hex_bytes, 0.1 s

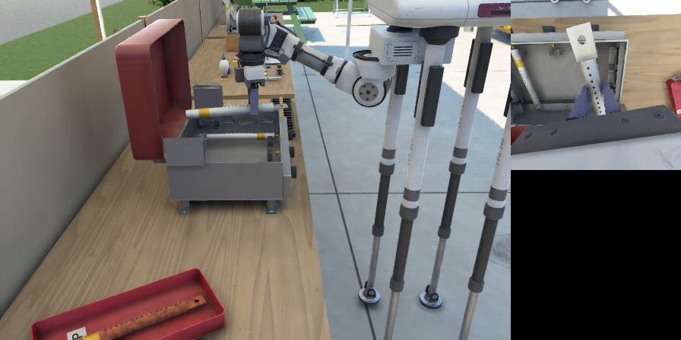R -17 387 1129, 0 100 0, 17 0 -99, 23. Base. Camera 674, -1 45 89, 100 3 0

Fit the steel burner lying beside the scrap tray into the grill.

7D77CA82780380292EFF6800800800
